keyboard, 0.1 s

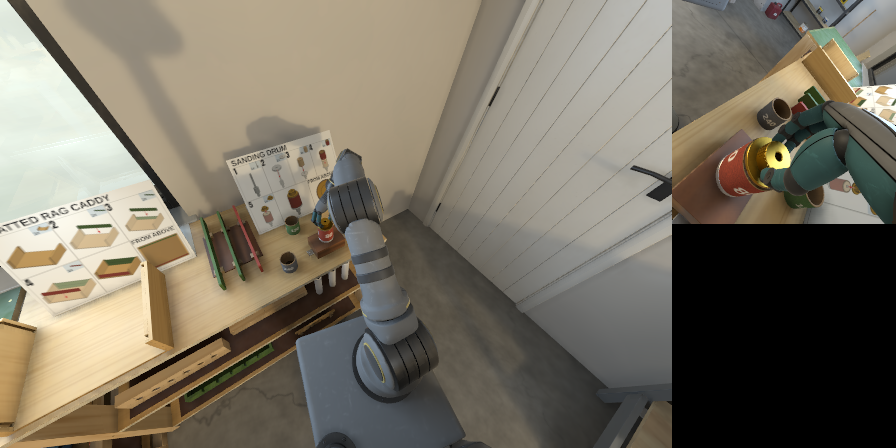R -37 586 501, 0 100 0, -80 0 -60, 25, tips 12 21 104, 20 58 105, 5 58 105. Base. Camera 727, 0 77 64, 100 0 0

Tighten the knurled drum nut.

> e12 x14
